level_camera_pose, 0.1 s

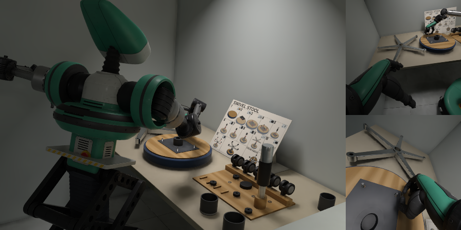R 83 671 1868, -13 99 -3, -33 -1 95, 3, tips 17 33 107, 18 57 108, 6 44 67, -10 41 60, -21 41 54. L -550 532 1846, 34 88 -35, -71 0 -70, 96, tips 15 12 123, 21 -106 124, 4 -106 125, -12 -107 122, -28 -104 102. Base. Camera 761, 2 29 96, 100 -5 0
R521668717487599497467499595003t500500500i500500500m500500500r500500500l500500500 L362633712534588465429500430096t500500500i500500500m500500500r500500500l500500500 B500500500

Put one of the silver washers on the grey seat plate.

R525670720493600499467499595000t500503498i501496498r500500499
